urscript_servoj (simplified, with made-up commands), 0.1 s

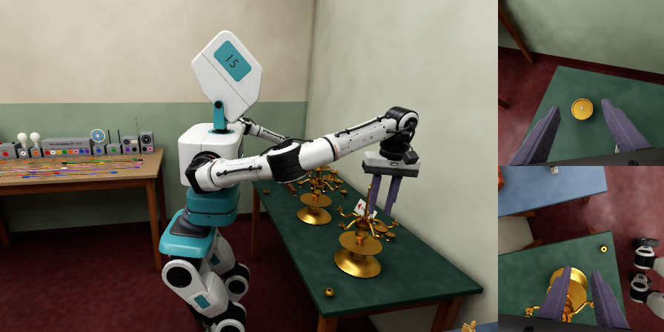R joints 115 35 -97 52 106 -107 -64, 569 -311 356, 0 8 -100, -99 11 1, 32. L joints 91 82 -114 72 63 -88 -57, 276 755 90, -39 51 -77, 79 61 0, 68. Torso joints 303. Base. Camera 236 -1053 741, -5 94 -34, 100 6 2
right: servoj([2.0034, 0.6043, -1.6950, 0.9113, 1.8569, -1.8597, -1.1190])
right: rq_move(191)
left: servoj([1.5807, 1.4370, -1.9941, 1.2497, 1.0922, -1.5344, -0.9895])
left: rq_move(120)
set_torso([0.303])
set_base([0.000, 0.000, 0.0000])

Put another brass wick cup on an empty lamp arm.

right: servoj([2.0027, 0.6059, -1.6950, 0.9134, 1.8569, -1.8585, -1.1185])
left: servoj([1.5412, 1.4049, -2.0770, 1.1850, 1.1403, -1.4194, -0.9699])
set_base([0.000, 0.000, -0.0001])
